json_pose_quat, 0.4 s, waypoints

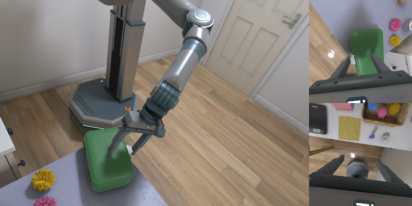R 684 26 400, 0 0 -100, 0 -100 0, 128. L 460 776 70, 35 -13 -93, 86 -34 37, 79. Camera 748 1061 666, -61 -45 -65, -72 66 22
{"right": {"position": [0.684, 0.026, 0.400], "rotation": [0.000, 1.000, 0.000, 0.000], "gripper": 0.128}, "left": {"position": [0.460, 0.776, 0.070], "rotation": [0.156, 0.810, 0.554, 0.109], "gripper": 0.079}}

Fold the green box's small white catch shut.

{"right": {"position": [0.686, 0.027, 0.399], "rotation": [0.001, 1.000, -0.001, -0.001]}, "left": {"position": [0.457, 0.773, 0.055], "rotation": [0.137, 0.813, 0.558, 0.090], "gripper": 0.067}}
